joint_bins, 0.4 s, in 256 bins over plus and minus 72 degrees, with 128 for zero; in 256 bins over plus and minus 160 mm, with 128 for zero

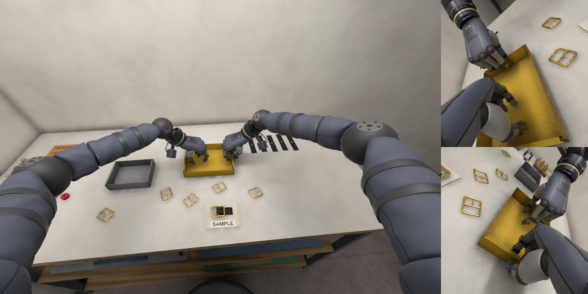R joints 84 18 -112 56 -42 51 103, 601 -46 19, 2 0 -100, -6 100 0, 0, tips 16 37 123, 19 53 122, 6 37 73, -10 35 73, -21 41 54. L joints 69 33 -84 74 100 -50 -45, 589 93 17, 2 0 -100, -26 97 -1, 18, tips 15 -24 124, 14 -71 126, 6 -44 74, -10 -40 66, -21 -39 60. Torso joints 730. Base. Head 0 46. Camera 120 1 583, 70 0 -71, 0 -100 0

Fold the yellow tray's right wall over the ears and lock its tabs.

128 128 128 128 128 128 128 0 128 128 128 129 125 126 128 130 131 129 127 132 128 128 128 128 128 128 128 128 128 128 9 128 128 128 129 129 127 128 128 128 128 128 128 128 128 128 128 128 128 128 128 128
